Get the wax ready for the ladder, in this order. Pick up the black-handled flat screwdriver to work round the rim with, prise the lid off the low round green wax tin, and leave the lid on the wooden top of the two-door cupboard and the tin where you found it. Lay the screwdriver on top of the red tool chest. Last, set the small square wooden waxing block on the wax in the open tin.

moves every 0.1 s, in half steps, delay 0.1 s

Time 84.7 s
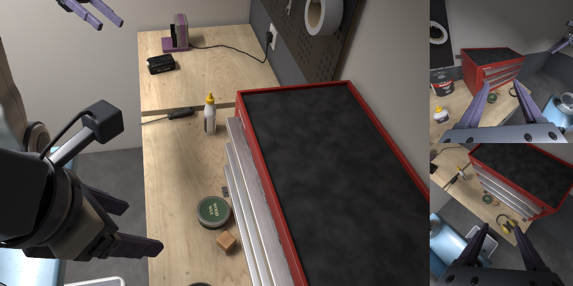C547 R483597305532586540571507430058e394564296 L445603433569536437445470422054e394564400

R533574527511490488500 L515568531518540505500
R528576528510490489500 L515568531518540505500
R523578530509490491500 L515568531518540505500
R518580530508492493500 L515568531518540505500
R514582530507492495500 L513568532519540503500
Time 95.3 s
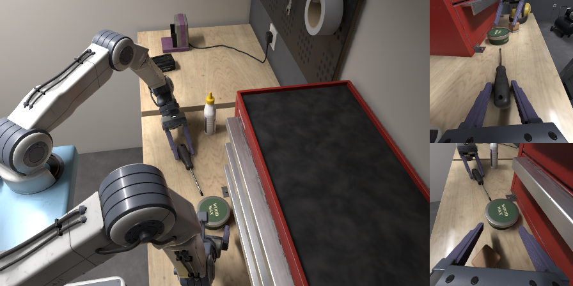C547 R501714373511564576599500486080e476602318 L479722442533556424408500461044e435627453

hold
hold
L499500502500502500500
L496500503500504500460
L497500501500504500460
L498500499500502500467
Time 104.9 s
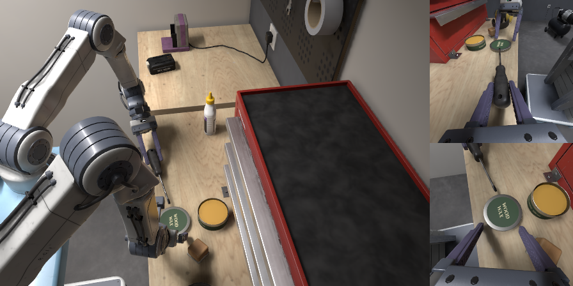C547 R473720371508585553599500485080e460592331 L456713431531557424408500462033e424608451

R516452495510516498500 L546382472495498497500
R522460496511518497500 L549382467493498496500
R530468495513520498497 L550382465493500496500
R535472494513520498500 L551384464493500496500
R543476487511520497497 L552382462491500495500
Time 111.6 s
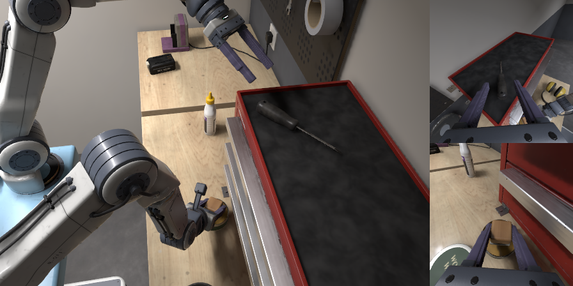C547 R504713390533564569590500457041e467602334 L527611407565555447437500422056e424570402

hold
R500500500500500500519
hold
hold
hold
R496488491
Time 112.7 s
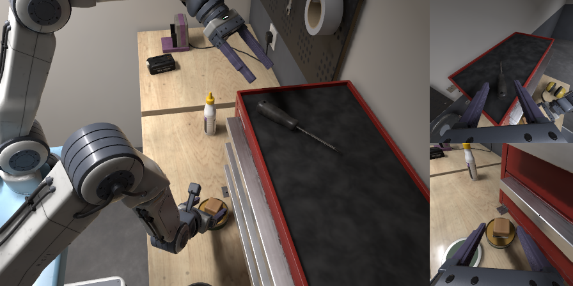C547 R499699380533564569590500456070e461590326 L527611406565555447437500422056e424570402

R468436449
R481464472
R492488489
hold
hold
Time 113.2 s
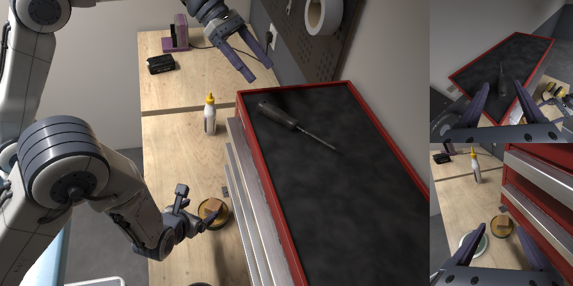C547 R495693375533564569590500457070e456582320 L527611407565555447437500422056e424570402

hold
hold
hold
hold
hold
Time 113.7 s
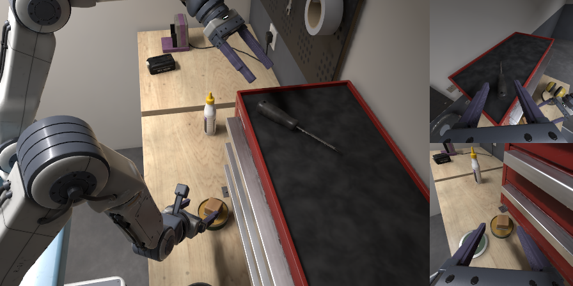C547 R495693375533564569590500457070e456582320 L527611406565555447437500422056e424570402

hold
hold
hold
hold
hold
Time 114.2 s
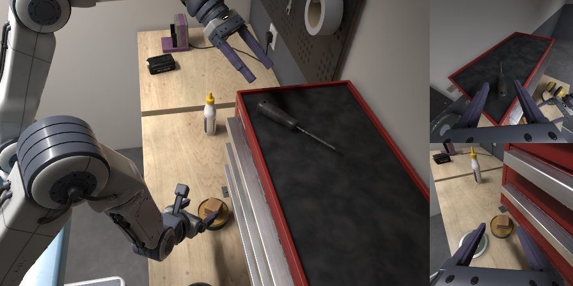C547 R495693375533564569590500457070e456582320 L527611406565555447437500422056e424570402

done
